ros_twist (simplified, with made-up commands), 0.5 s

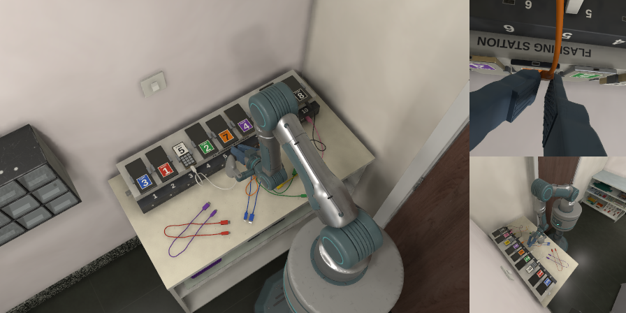R 594 9 939, 87 6 -48, 3 98 18, 10. Base. Camera -120 429 2403, 42 -24 -88, -55 -83 -3

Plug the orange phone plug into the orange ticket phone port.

twist: {linear: {x: 0.040, y: -0.010, z: -0.019}, angular: {x: 0.01, y: -0.04, z: 0.09}}
gripper: {position: 0.000}
cmd_vel: {linear: {x: 0.000, y: 0.000}, angular: {z: 0.000}}
